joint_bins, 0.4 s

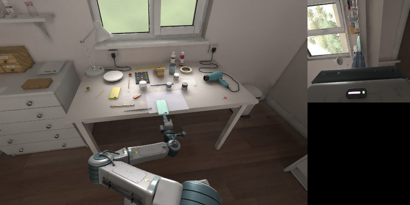R joints -59 103 -58 135 34 -80 -12, 571 -49 758, 100 -6 0, 0 0 -100, 0. Torso joints 403. Base. Head -11 42. Camera 5 134 1421, 72 -14 -67, -20 -98 0

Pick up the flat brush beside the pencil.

129 127 125 125 125 130 127 0 128 128 128 128 128 128
